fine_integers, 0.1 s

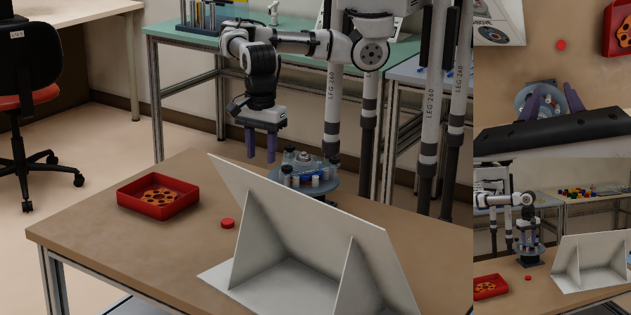R 745 -21 944, 0 1 -100, 1 -100 -1, 44. Base. Camera 2000 778 1591, -75 -52 -40, -56 83 -1
74535,-2097,94369,-31326,-166,52,4384,0,0,0

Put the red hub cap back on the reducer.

78813,-4680,92444,-31353,-158,-63,4384,-9,-9,0
